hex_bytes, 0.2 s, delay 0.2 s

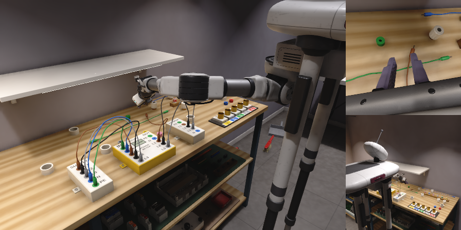R -163 501 1174, -23 71 67, 72 -34 61, 28. Base. Camera 611, 0 43 90, 100 0 0

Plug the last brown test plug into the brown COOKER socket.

7358528EE78D8A8A8A916800800800
